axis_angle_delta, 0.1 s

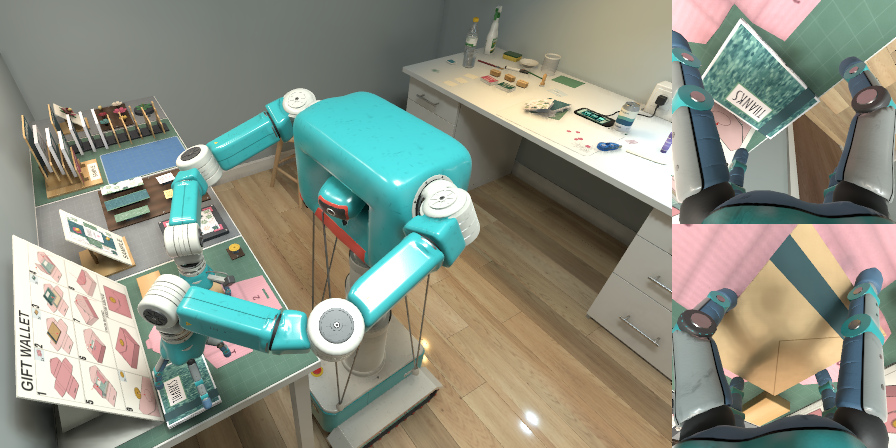R 479 -62 47, 0 0 -100, 100 -7 0, 107, tips 0 -60 124, 81 0 120, 0 60 124, -76 0 121. L 565 131 100, 0 1 -100, -100 7 0, 123, tips 0 68 123, 93 0 112, 0 -68 123, -93 0 112. Base. Camera 587 665 881, -43 -62 -66, -82 57 0

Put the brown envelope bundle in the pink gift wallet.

right position: -1.0 1.7 -0.8; rotation: 0.93 0.36 -0.08 0.1; gripper: 9.2; thumb: 0.0 1.3 0.1; index: 0.4 0.0 -0.3; middle: 0.0 -1.7 0.1; ring: 0.1 0.0 0.0
left gripper: 12.3; thumb: 0.0 0.0 0.0; index: 0.3 0.0 -0.3; middle: 0.0 0.0 0.0; ring: -0.3 0.0 -0.3
